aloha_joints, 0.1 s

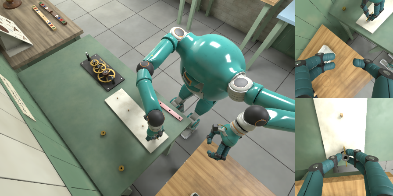R joints 121 15 -67 55 -92 98 65, 541 118 70, -1 0 -100, -100 -2 1, 8, tips 0 -12 145, 12 13 147, -12 14 147. L joints 104 120 -48 130 -73 75 -96, 433 339 232, 53 -8 -84, -67 -66 -35, 38, tips 0 28 130, 12 -27 130, -12 -27 130. Torso joints 381. Base. Camera 744 322 956, -31 -40 -86, -79 62 0
[1.823, 2.102, -0.834, 2.266, -1.271, 1.302, -1.683, 0.30, 0.000, 0.028, 0.130, 0.012, -0.027, 0.130, -0.012, -0.027, 0.130, 2.117, 0.255, -1.164, 0.964, -1.604, 1.710, 1.139, 0.06, 0.000, -0.012, 0.145, 0.012, 0.013, 0.147, -0.012, 0.014, 0.147, 0.381, 0.000, 0.000, 0.000]

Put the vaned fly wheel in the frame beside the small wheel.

[1.824, 2.103, -0.834, 2.266, -1.271, 1.302, -1.683, 0.30, 0.000, 0.028, 0.129, 0.012, -0.026, 0.130, -0.012, -0.026, 0.130, 2.184, 0.260, -1.137, 0.925, -1.570, 1.765, 1.122, 0.00, 0.000, -0.003, 0.141, 0.012, 0.005, 0.144, -0.012, 0.005, 0.144, 0.381, 0.000, 0.000, 0.000]
